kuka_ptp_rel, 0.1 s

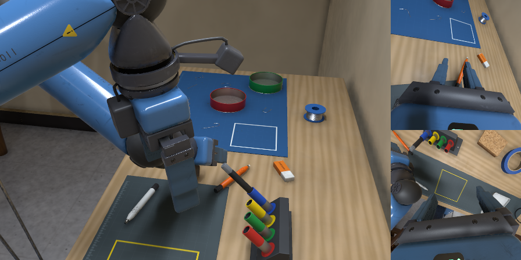R joints -24 11 105 2 -107 170, 478 -35 239, 12 8 -99, 56 -83 0, 94. L joints -20 7 59 -58 -73 -54, 489 261 58, 34 74 -58, 94 -23 25, 38. Torso joints 845. Camera 581 -415 542, -16 84 -53, 98 18 0

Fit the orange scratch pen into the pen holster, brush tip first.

L: PTP_REL {A1 -0.76, A2 0.27, A3 -1.43, A4 -1.43, A5 1.08, A6 -4.12}
